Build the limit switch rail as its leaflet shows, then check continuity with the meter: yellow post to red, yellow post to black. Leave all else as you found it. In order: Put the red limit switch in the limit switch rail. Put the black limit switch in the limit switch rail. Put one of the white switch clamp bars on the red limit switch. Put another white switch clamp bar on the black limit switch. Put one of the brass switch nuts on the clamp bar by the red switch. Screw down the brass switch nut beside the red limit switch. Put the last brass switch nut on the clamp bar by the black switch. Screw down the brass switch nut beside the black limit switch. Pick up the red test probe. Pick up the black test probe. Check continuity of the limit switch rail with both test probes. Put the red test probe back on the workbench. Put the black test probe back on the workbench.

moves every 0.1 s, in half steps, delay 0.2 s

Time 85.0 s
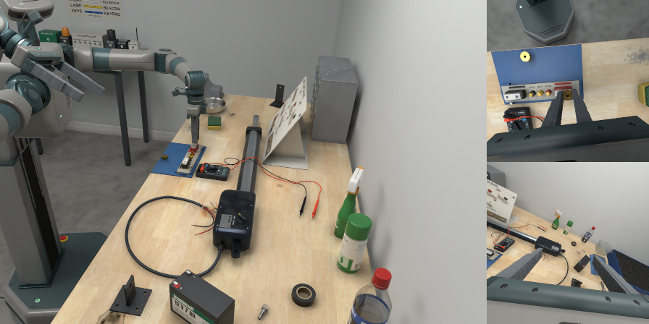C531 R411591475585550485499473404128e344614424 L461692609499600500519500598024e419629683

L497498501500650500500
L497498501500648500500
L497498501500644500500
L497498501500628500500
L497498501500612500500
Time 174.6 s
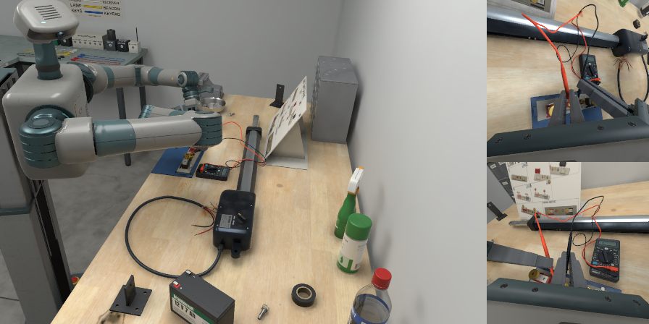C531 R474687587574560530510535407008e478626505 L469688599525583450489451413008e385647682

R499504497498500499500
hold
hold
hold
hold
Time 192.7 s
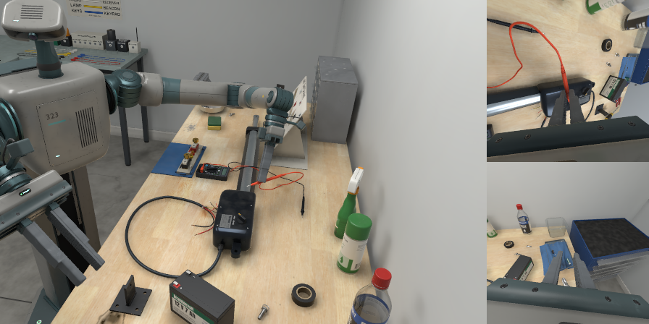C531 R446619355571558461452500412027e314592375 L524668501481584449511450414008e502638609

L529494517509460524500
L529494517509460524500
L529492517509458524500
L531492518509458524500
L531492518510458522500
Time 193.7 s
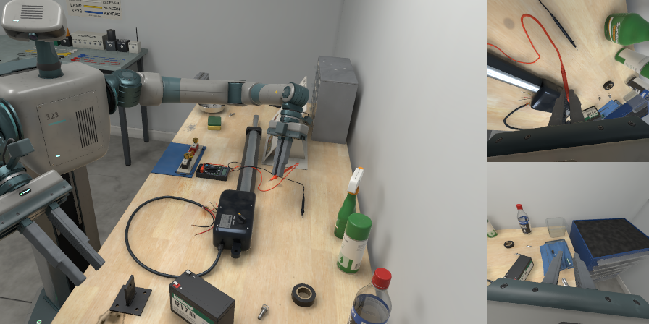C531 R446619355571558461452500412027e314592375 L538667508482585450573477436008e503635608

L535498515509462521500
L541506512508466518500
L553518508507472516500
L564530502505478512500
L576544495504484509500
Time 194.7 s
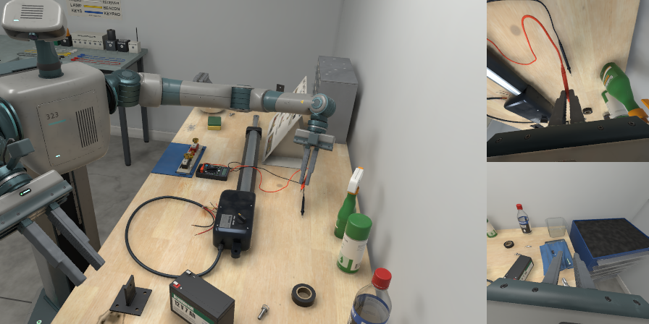C531 R446619355571558461452500412027e314592375 L563677510481585450594500465008e507635595

L537570496
L522568499
L512564500
L504560500
L500554500
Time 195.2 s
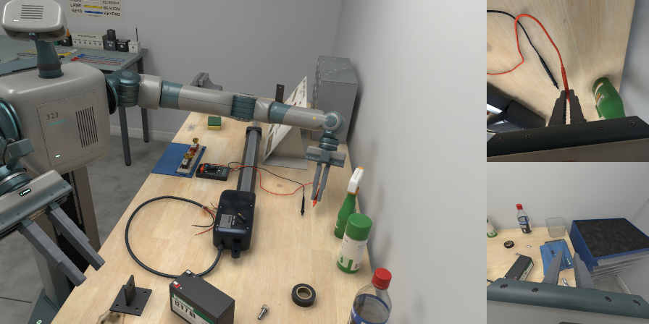C531 R446619355571558461452500412027e314592375 L573691508482585450594500465008e509638581

L498548499
L497536501
L497522501
hold
hold
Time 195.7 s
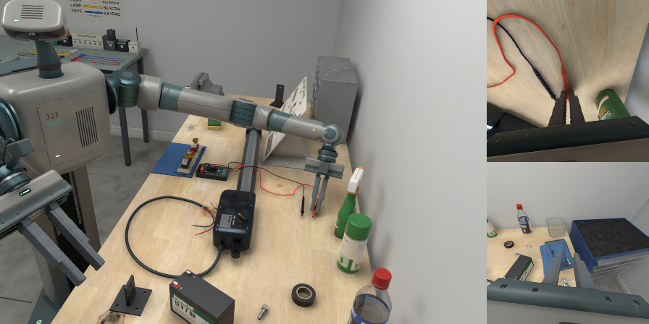C531 R446619355571558461452500412027e314592375 L574702508482585451594500465008e508643578

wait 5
L496496500
hold
hold
hold
L497498501500500500516
hold
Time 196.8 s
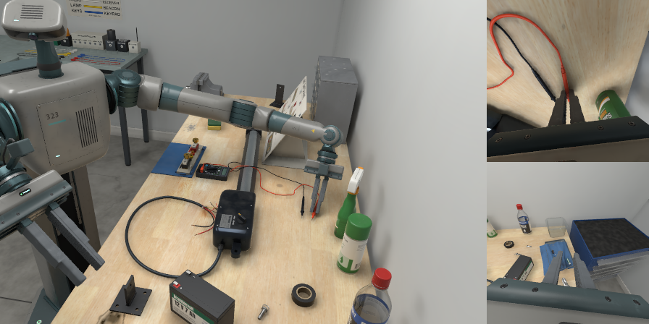C531 R446619355571558461452500412027e314592375 L574703508482585451594499465008e508643578

hold
hold
L495484501
L494460503
L491436504
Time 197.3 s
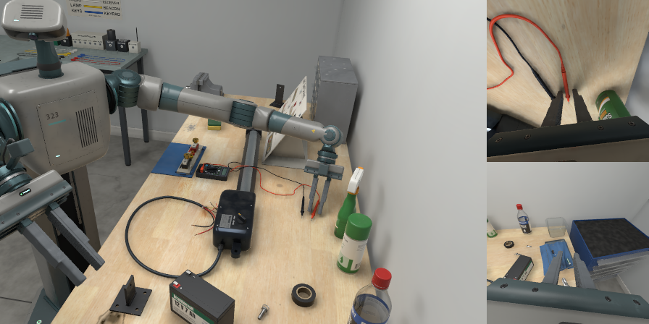C531 R446619355571558461452500412027e314592375 L574703508482585451594500465024e508643578

L489422503
L477416503
L462416506
L441412510
L421408512
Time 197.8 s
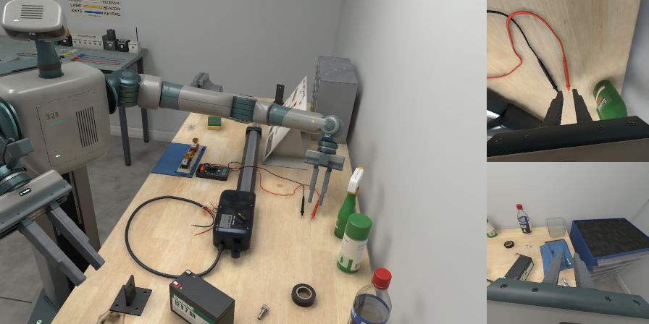C531 R446619355571558461452500412027e314592375 L573693508483585451594499466024e509639582

L408408519
L404410526502500501500
L406416538507500500500
L409422554513500498500
L414428570516500496500
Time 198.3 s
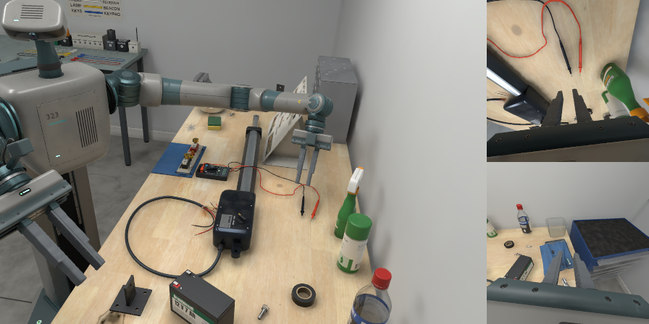C531 R446619355571558461452500412027e314592375 L558674511483586451594499466024e506635599

L416434586522502494500
L432448578519502495500
L456468553
hold
hold
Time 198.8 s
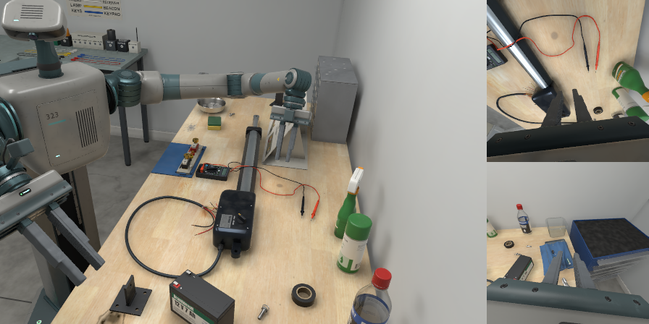C531 R446619355571558461452500412027e314592375 L541660524487591461594499466024e501628614

L497498501502500501500
hold
hold
hold
hold
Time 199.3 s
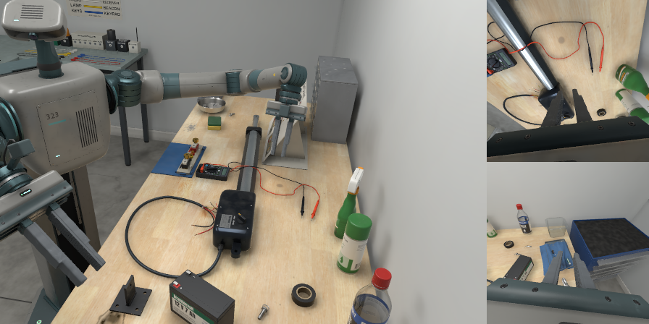C531 R446619355571558461452500412027e314592375 L539658527487592464594500466024e500627616

hold
hold
hold
hold
hold
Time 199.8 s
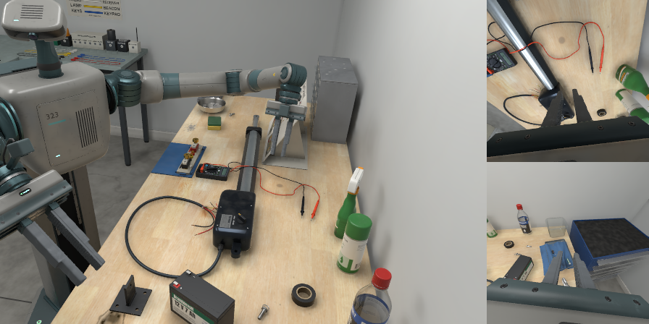C531 R446619355571558461452500412027e314592375 L539658527487592464594500466024e500627616

hold
hold
hold
hold
hold
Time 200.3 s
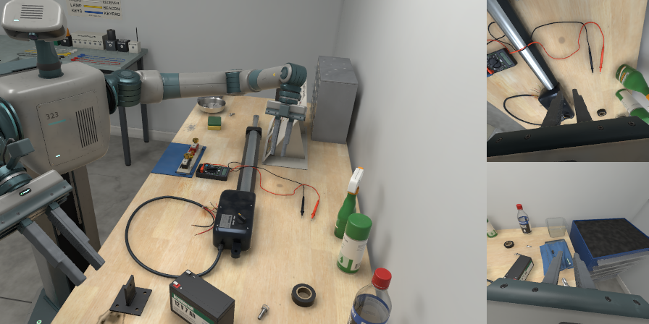C531 R446619355571558461452500412027e314592375 L539658527487592464594500466024e500627616

done
